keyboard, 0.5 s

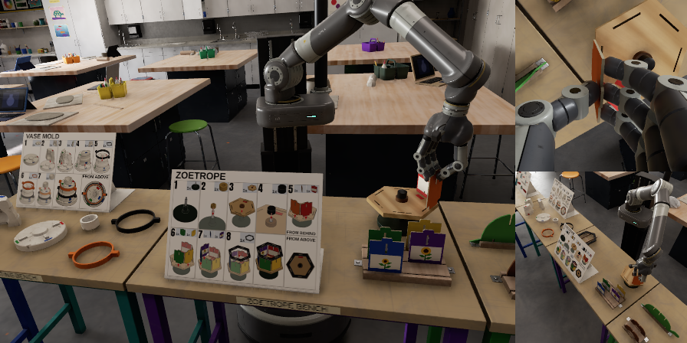R 471 462 966, -9 99 10, -66 -13 74, 0, tips 0 -13 175, 30 9 177, 0 9 177, -30 8 178. Base. Camera 673, -3 40 91, 100 7 0

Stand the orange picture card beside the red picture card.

> a9 f6 w10
